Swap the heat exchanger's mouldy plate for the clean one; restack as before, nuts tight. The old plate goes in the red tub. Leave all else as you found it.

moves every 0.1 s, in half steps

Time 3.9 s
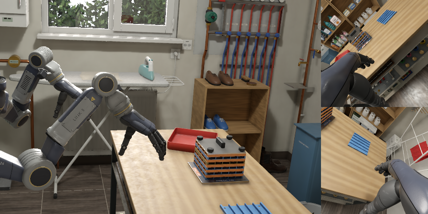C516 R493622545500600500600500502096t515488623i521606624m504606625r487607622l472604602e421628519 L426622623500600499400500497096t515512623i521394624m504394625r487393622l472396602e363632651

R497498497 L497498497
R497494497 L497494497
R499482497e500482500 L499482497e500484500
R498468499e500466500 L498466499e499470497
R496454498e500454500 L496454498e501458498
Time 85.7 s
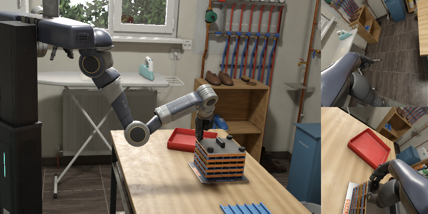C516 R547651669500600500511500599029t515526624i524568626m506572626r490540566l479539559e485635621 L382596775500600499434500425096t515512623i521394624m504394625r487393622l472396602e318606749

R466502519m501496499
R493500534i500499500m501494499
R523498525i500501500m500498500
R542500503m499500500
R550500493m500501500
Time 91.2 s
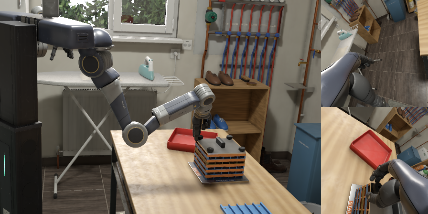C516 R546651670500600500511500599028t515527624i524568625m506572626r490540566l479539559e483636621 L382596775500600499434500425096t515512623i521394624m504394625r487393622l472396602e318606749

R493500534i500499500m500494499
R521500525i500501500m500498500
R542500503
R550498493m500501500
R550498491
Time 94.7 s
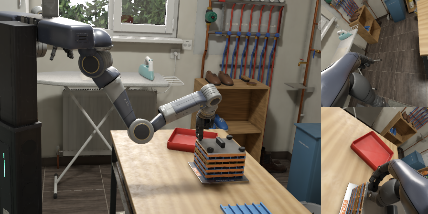C516 R550651671500600499497501600019t515530625i523564625m506564625r490540562l479539556e489632621 L382596775500600499434500425096t515512623i521394624m504394625r487393622l472396602e318606749

R498498500500438500500r500500497l500500498
R496498500500440500500m500496499r500500497l500500498
R496496500502462500500t496510497i499496499l500500498
R498496500502486500500t495509497r500501497l500501498
R498496500t495510497
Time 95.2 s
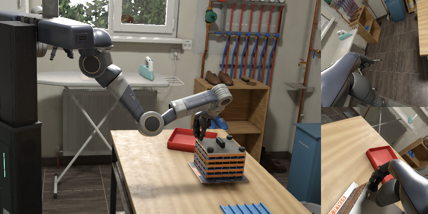C516 R550651671500600500462500593018t518530624i523563625m506563625r490540558l479539553e497625622 L382596775500600499434500425096t515512623i521394624m504394625r487393622l472396602e318606749

R498494500t494511496i500497499m500495498l500501499
Rt494512496r499501499l500501499
hold
R500492500r500501499l500501499
R500488500
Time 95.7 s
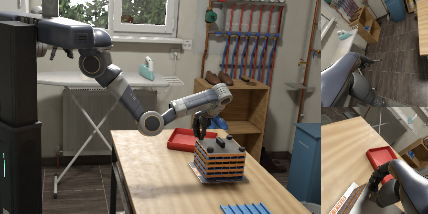C516 R550650671499600500462500593018t514530624i524562624m506565625r490542556l478541551e497625622 L382596774500600499434500425096t515512623i521394624m504394625r487393622l472396602e318606749

R500482500
R500478502t499511497m500493497r500502499l500501500
R500480500
R498486498t500509498i500499500
Rt500507499i500500501m500493498
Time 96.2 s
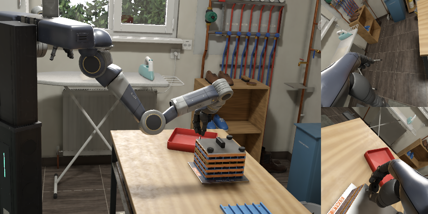C516 R550646671500600500462500593018t512530624i524562625m507566626r490543556l478542551e499624622 L382596775500600499434500425096t515512623i521394624m504394625r487393622l472396602e318606749

hold
Rr499500501
Rt501508498i500499499
R500498498
R500490494500506500500
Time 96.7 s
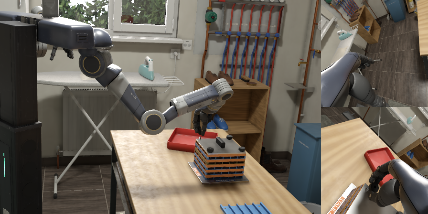C516 R550646671500600500463500593018t513530624i524562625m507566626r489543556l478542551e499624622 L382596775500600499434500425096t515512623i521394624m504394625r487393622l472396602e318606749

R502484484500514500500e496500486
R507482460500534500500
R512482436500556500500
R516488416500576500500
R520496404500586500500t501509498i499499500m499492497
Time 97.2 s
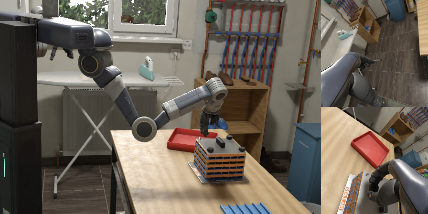C516 R553642656499600500511500599018t513530624i524562625m507566626r489543556l478542551e492628616 L382596775500600499434500425096t515512623i521394624m504394625r487393622l472396602e318606749

R522500401500590500500i499498500r500500499
R522498401500592500500t501511497m499491497
R520498402498592500500
R520500402498590500500
R520508406498586498500
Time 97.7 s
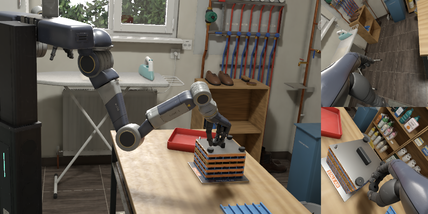C516 R560642629499600501582500557018t514531624i523562625m506565626r490543556l478542551e480636614 L382596775500600499434500425096t515512623i521394624m504394625r487393622l472396602e318606749

R518522414498578498500e470516503
R514552434498560500500e464520509
R509586454498542500500e458524519
R507614472498528500500
R504626482498518500500
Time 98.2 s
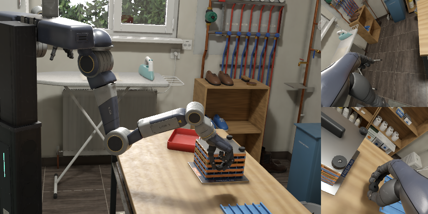C516 R564663615500600500599500515018t514531624i523562625m506565626r490543556l478542551e470642617 L382596775500600499434500425096t515512623i521394624m504394625r487393622l472396602e318606749

R500614488500510500500
R500594492500506498500
R500564496498504498500
R498540500
R498522500t500508498m500492497
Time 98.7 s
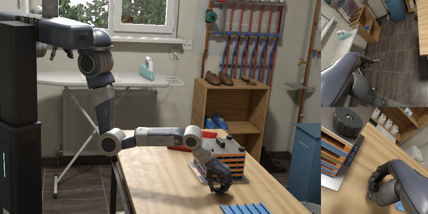C516 R564682614500600500600500510018t514531624i523562625m506565626r490543556l478542551e463644621 L382596775500600499434500425096t515512623i521394624m504394625r487393622l472396602e318606749

R500512500t500505499i500499500m500494498
R500504500500500500500t500502500i500499500m500498500
Rt500499500i500501500m500501500
Rt500498500i500502500m500502500
Rt500497500i500504500m500504500
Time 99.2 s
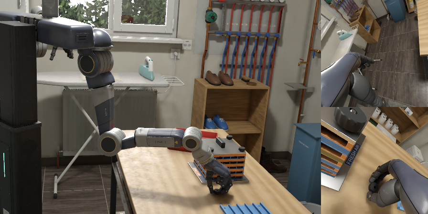C516 R564683614500600500600500510022t514528625i524564625m506567626r490543556l478542551e463644621 L382596775500600499434500425096t515512623i521394624m504394625r487393622l472396602e318606749

Rt500496500i500505500m500505500
Rt500495500i500505500m500505500r500498503l501498503
Rt501495499m500504499r500499503l500499503
Ri500502500r500498507l500499504
Rt501499500m500500499r500499503l500499502
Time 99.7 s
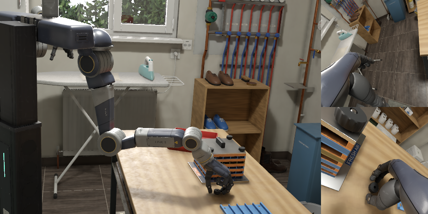C516 R564683614500600500600500510033t515523624i524569625m506572625r490541561l478541555e463644621 L382596775500600499434500425096t515512623i521394624m504394625r487393622l472396602e318606749

Rm500498500r500500502l501498504
Rt500501500r500500502
Rt500501500l501499504
Rt500501500l501500502
Rr500500502
R498498498i500501500
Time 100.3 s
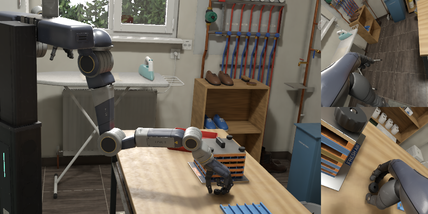C516 R564683614500600500600500510031t515524624i524569625m506570625r490541564l479539559e463644621 L382596775500600499434500425096t515512623i521394624m504394625r487393622l472396602e318606749

R498486498
R498468500500502500500r500499501
R500436504500506500500
R498408506500510500500
R496386508500512500500e528488485
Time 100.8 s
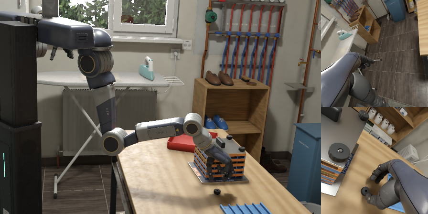C516 R564667615500600500600500504031t515524624i524570625m506570625r490540566l479539559e465644621 L382596775500600499434500425096t515512623i521394624m504394625r487393622l472396602e318606749

R496378514502516500500e538484483
R494388520500526500500e542484489
R491408530500538502500
R489440544500556502500
R487468556500570500500
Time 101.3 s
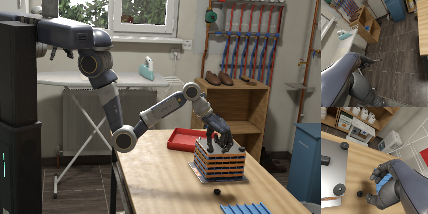C516 R561644623500600500595500468031t515524624i524570625m506570625r490540566l479539559e475640620 L382596775500600499434500425096t515512623i521394624m504394625r487393622l472396602e318606749

R482488564500580500500
R482498566500584500500
R485506558500572500500
R489512544500556502500
R493514526500534502500
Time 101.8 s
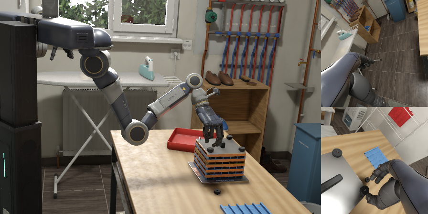C516 R557644638500600500557500418031t515524624i524570625m506570625r490540566l479539559e483637631 L382596775500600499434500425096t515512623i521394624m504394625r487393622l472396602e318606749

R496512510500516500500
R498508500
hold
hold
hold
R500506500t500503500i500499500m500499500
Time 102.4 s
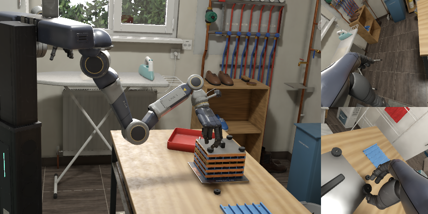C516 R557646639500600500553500415031t515524624i524570625m506570625r490540566l479539559e483637632 L382596775500600499434500425096t515512623i521394624m504394625r487393622l472396602e318606749

R500514500t501508498i500496499m500496499r500500499l500501499
R500522500t500501500i500499500m500499500r500500501l500500501
R500524498t500498500l500500501
R500520498r500500501
R500512498t500502500i500497500m500497500
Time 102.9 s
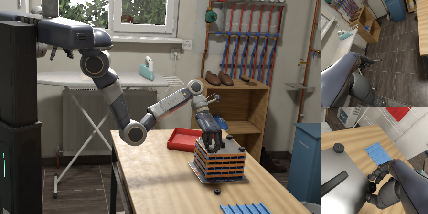C516 R558651639500600500554500416029t515525624i524569625m506569625r490540566l479539560e481638632 L382596775500600499434500425096t515512623i521394624m504394625r487393622l472396602e318606749

R498506498i500496500m500496500
Rt500504500i500496500m500496500
Rt500503500i500496500m500496500
Rt500498500i500496500m500496500
Ri499500500m500495500
Rt500507498i499497499m500497499r500500499l500500499
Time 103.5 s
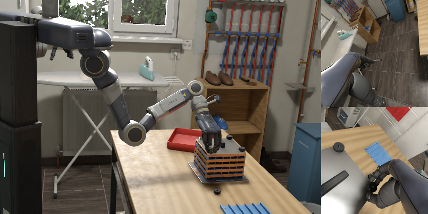C516 R558652639500600500553500416022t515526624i524564626m506563626r490540566l479539560e481638632 L382596775500600499434500425096t515512623i521394624m504394625r487393622l472396602e318606749

Rt502523493i498490496m500491495r500500497l500500498
Rt503534487i498484494m499486492l501500497
Rt503526491i499487496m499488495r500500497
R498498498500498500500t503527490i498487496m500488495r500500497l501501497
R498498498500488500500t504530488i498485495m500486494r500500497e496502488
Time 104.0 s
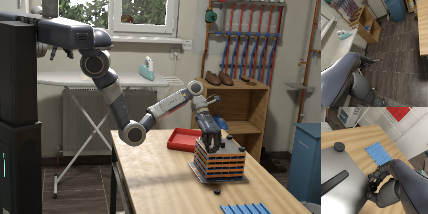C516 R558652639500600500554500416017t515530624i524563625m505562625r490540563l479539557e480639632 L382596775500600499434500425096t515512623i521394624m504394625r487393622l472396602e318606749

R500498498500476500500t504531487i497484494m500485493r500500497l501500498
R500498498500468500500r500500497l500500498
R500498498500466500500t503532486i497483494l500500498
R500498498500468500500r500501497l500500498
R500498500502468500500t501535484i498481493m500485493l500501498
